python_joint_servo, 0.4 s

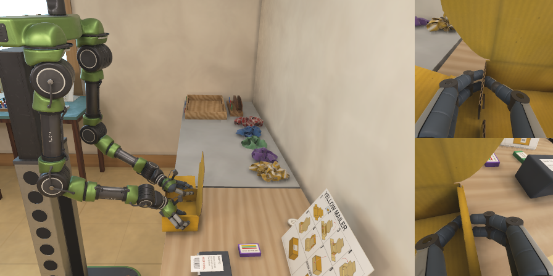R joints -14 -14 90 25 -29 75, 511 -154 865, 70 -30 -64, -19 -95 23, 13, tips 0 -43 146, 12 -13 127, -12 -13 127. L joints -13 -14 78 104 -27 -9, 521 105 878, 92 3 -38, 4 -100 1, 0, tips 0 7 144, 12 -7 146, -12 -7 146. Torso joints 775. Base. Camera 535 -1234 1739, 4 92 -39, 100 -3 3
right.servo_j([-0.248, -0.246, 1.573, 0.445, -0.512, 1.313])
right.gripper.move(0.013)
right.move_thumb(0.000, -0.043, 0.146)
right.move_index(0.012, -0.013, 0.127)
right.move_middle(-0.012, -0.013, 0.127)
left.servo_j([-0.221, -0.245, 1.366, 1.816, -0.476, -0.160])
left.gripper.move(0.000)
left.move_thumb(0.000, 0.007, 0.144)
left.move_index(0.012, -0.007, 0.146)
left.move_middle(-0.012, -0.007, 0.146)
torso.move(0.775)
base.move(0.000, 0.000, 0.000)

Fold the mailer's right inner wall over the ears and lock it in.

right.servo_j([-0.221, -0.241, 1.538, 0.570, -0.508, 1.142])
right.gripper.move(0.000)
right.move_thumb(0.000, -0.034, 0.145)
right.move_index(0.012, -0.014, 0.126)
right.move_middle(-0.012, -0.014, 0.126)
left.servo_j([-0.220, -0.240, 1.334, 1.903, -0.484, -0.265])
left.move_thumb(0.000, -0.016, 0.132)
left.move_index(0.012, 0.014, 0.134)
left.move_middle(-0.012, 0.014, 0.134)
